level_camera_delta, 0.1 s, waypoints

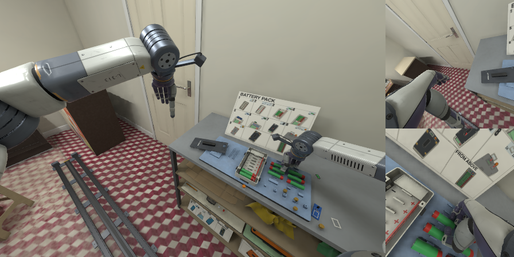R 453 547 410, -18 95 -25, 58 31 75, 9, tips 18 29 107, 18 64 108, 6 43 74, -10 40 66, -22 39 60. L -83 219 446, 0 100 0, 23 0 -97, 96, tips 15 12 123, 21 -106 124, 4 -106 125, -13 -107 122, -28 -104 102. Base. Camera 560, 0 58 81, 100 0 0

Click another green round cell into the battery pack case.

R500502499500499500493t499505499i500495500m500500500r500500500l500500500 L500500500 B500500499
